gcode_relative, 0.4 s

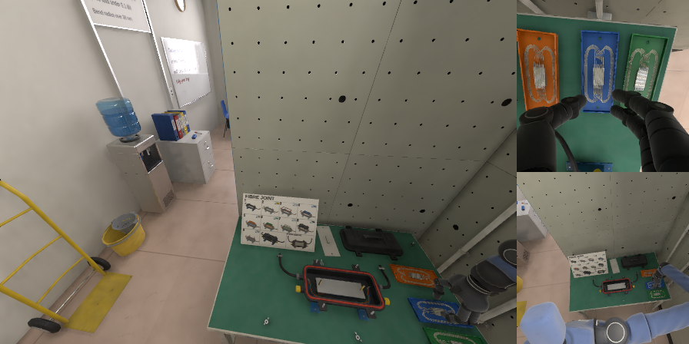R 500 -687 95, -1 0 -100, -100 -2 1, 41, tips 0 -39 177, 15 25 178, -15 24 178. Base. Camera 141 1 926, 81 12 -57, 14 -99 -1

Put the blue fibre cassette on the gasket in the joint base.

G91 G1 X3.6 Y-26.2 Z-16.0 A0.0 B0.0 C0.0 S17.8
M100 (thumb) 0.0 11.2 -2.9
M100 (index) 0.0 -6.0 -1.9
M100 (middle) 0.0 -4.7 -2.0
